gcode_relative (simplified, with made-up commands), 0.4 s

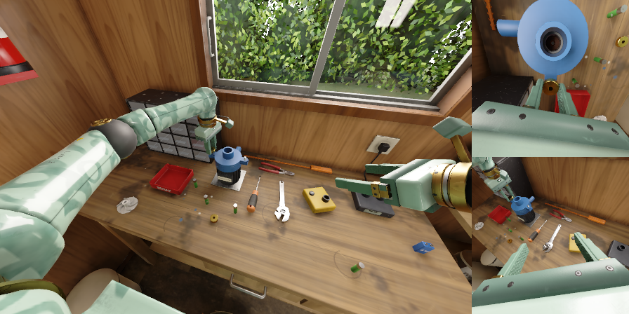R 436 -167 313, 58 52 -63, 67 -74 1, 91. L 602 279 160, 0 0 -100, -98 18 0, 29. Base. Head 17 41. Camera 129 25 577, 72 22 -66, 29 -96 0

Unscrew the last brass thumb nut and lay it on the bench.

T2 G91 G1 X-0.3 Y0.2 Z0.1 A0.0 B0.2 C21.4 S43.7
